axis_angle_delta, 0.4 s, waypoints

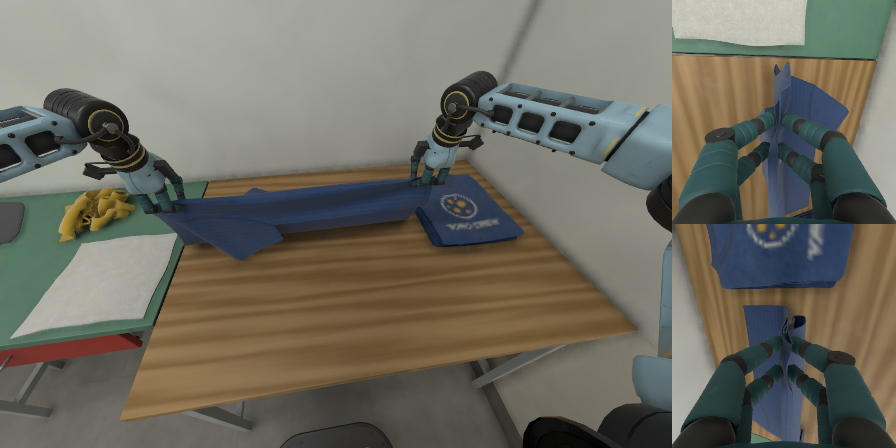R 605 -300 225, 30 0 -95, -95 0 -30, 0, tips 19 -6 131, 19 10 131, -19 9 132, -19 -7 131. L 602 294 224, 29 0 -96, 96 0 29, 2, tips 18 4 130, 19 -15 130, -19 -20 129, -19 -3 128. Base. Camera 135 -12 576, 69 -10 -71, -14 -99 0

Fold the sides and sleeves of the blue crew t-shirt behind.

right position: -2.5 0.0 -2.8; rotation: 0.09 -1.00 -0.03 1.7; thumb: 0.0 2.4 -1.5; index: 0.0 -3.3 -2.3; middle: 0.0 -3.5 -2.5; ring: 0.0 3.3 -2.4
left position: -2.3 0.1 -2.8; rotation: -0.10 -1.00 0.01 1.7; gripper: 0.0; thumb: 0.0 -2.1 -1.3; index: 0.0 3.3 -1.9; middle: 0.0 2.7 -1.3; ring: 0.0 -2.3 -1.8
base: 0.0 0.0 0.0
